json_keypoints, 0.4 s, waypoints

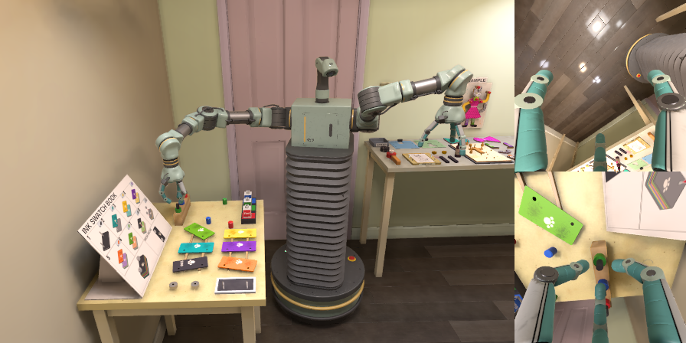R 553 -545 116, 0 0 -100, -38 -93 0, 40, tips 0 -27 147, 25 14 146, -24 14 147. L 361 476 336, 0 0 -100, 0 -100 0, 142, tips 0 82 147, 71 -41 147, -71 -41 147. Base. Camera 1708 129 777, -89 -25 -39, -25 97 -4
{"right": {"points": [553.1, -544.7, 236.2, 564.1, -516.9, 116.2, 541.5, -572.1, 116.2], "thumb": [0.0, -27.4, 146.5], "index": [24.5, 13.8, 146.4], "middle": [-24.1, 14.1, 146.9]}, "left": {"points": [361.5, 475.6, 456.0, 361.2, 394.6, 336.0, 361.2, 556.7, 336.1], "thumb": [0.0, 82.0, 146.6], "index": [71.1, -41.1, 146.5], "middle": [-71.1, -41.0, 146.5]}, "base": [0.0, 0.0, 0.000]}

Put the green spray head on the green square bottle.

{"right": {"points": [553.0, -544.3, 230.2, 563.4, -518.6, 110.1, 542.2, -570.5, 110.2], "thumb": [0.0, -25.4, 146.0], "index": [21.0, 12.3, 145.9], "middle": [-20.1, 11.6, 145.4]}, "left": {"points": [361.4, 476.5, 455.7, 361.2, 395.3, 335.8, 361.3, 557.4, 335.6]}, "base": [0.0, -0.1, 0.001]}
